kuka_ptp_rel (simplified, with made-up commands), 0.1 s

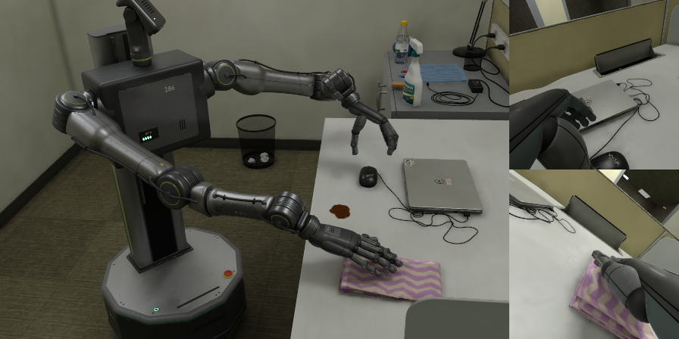R joints 70 -10 33 23 -48 -20, 874 158 740, 20 17 -97, 73 64 26, 31, tips 66 123 89, 31 166 121, 5 179 124, -20 166 123, -43 136 112. L joints 17 71 123 47 -86 82, 595 511 863, 29 -25 -93, -74 -67 -5, 90, tips 18 -2 148, 25 -110 149, 5 -109 149, -15 -111 145, -32 -108 129. Torso joints 530. Camera 1621 -595 1639, -74 47 -49, 57 82 -6

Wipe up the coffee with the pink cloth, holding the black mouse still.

R: PTP_REL {A1 -0.01, A2 -0.03, A3 -0.50, A4 0.15, A5 0.48, A6 -0.25}
L: GRIP(89.5)
